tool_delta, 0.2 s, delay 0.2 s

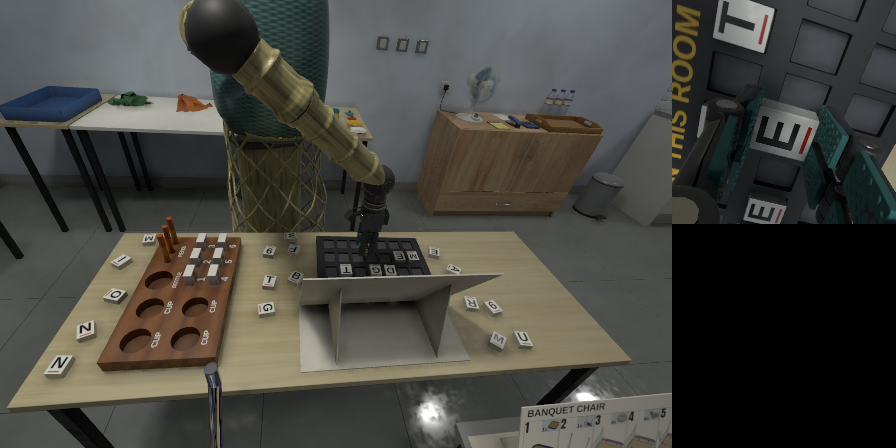R 147 622 743, -1 100 0, -7 0 100, 41. Base. Camera 705, 5 59 80, 100 -9 0

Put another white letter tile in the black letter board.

R427514514500499500490 B500500500
